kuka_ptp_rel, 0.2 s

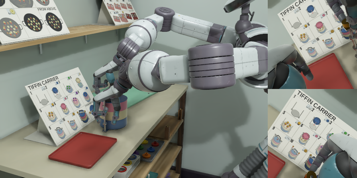R joints 130 12 -107 98 65 -77 98, 737 153 199, 0 -1 -100, 100 -10 0, 15, tips 21 32 153, 23 83 155, 9 54 86. L joints 136 69 -122 122 54 -56 67, 673 313 137, 1 1 -100, -100 0 -1, 28, tips 21 -25 153, 22 -91 155, 9 -54 93. Torso joints 455. Base. Camera 280 1416 635, 23 -93 -29, -97 -24 1

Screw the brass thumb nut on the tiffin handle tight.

R: PTP_REL {A1 -1.64, A2 4.65, A3 0.65, A4 1.15, A5 0.54, A6 13.27, A7 -20.98}
R: GRIP(14.8)
R: SET_thumb({thumb_x -0.2, thumb_y 2.9, thumb_z 0.0})
R: SET_index({index_x -1.1, index_y -2.1, index_z 0.2})
R: SET_middle({middle_x 0.0, middle_y 0.9, middle_z 7.2})
L: PTP_REL {A1 -0.46, A2 -0.13, A3 -0.21, A4 -0.06, A5 -0.39, A6 0.20, A7 0.32}
L: GRIP(27.7)
SET_torso({t1 3.0})
